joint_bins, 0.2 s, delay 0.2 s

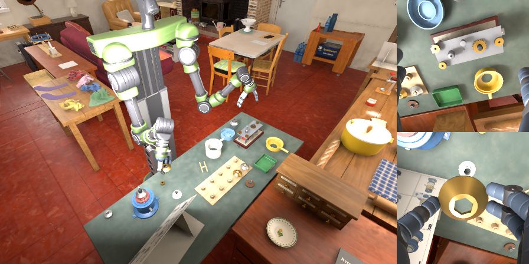R joints -2 -1 139 -37 -111 -140, 406 -270 1033, 0 0 -100, -50 87 0, 51, tips 0 -34 146, 12 34 147, -12 34 147. L joints 35 9 133 -23 -106 -158, 385 480 1067, 0 0 -100, 34 94 0, 126, tips 0 75 145, 12 -74 147, -12 -74 147. Torso joints 666. Base. Camera 1036 -610 1875, -55 51 -66, 70 72 -3

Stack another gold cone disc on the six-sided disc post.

161 126 126 147 142 112 74 128 128 128 128 128 128 128 128 128 128 128 128 128 128 128 255 128 128 128 128 128 128 128 128 128 128 128 128 128
